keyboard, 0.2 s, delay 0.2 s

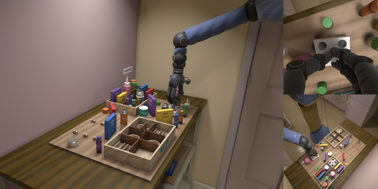R 224 480 1252, 0 100 1, -72 1 -69, 0, tips 0 -10 176, 15 7 178, -15 12 178. Base. Camera 568, 2 34 94, 100 -5 0

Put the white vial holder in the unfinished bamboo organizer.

> a5 r45 s12 thumb 0 1 0 index 0 -1 -1 middle 0 -1 0
